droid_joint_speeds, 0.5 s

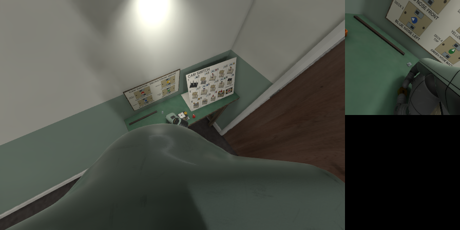R joints 26 -6 88 31 -56 -54, 491 -84 1, 3 1 -100, 96 29 3, 8, tips 23 37 128, 24 74 130, 8 54 76, -13 52 67. Torso joints 805. Camera 91 -14 965, 44 -10 -89, -22 -98 0

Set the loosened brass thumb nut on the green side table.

[0.00, -0.01, 0.06, -0.01, -0.04, 0.03, 0.91, -0.001, -0.011, 0.003, -0.002, 0.013, 0.004, 0.000, 0.000, 0.000, 0.000, 0.000, 0.000, 0.000]
